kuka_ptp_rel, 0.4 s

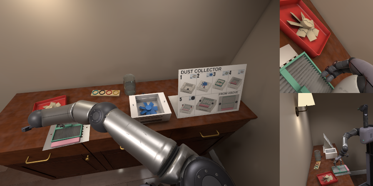R joints 94 -15 57 43 79 64 -91, 622 119 924, 0 0 -100, 93 -36 0, 46, tips 12 10 105, 20 68 105, 5 69 105, -8 34 55. Torso joints 811. Base. Head -33 46. Camera 119 -45 1485, 58 -39 -72, -55 -83 0

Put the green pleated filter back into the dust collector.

PTP_REL {A1 0.01, A2 0.13, A3 -0.01, A4 0.12, A5 -0.04, A6 -0.05, A7 0.02}
GRIP(46.5)
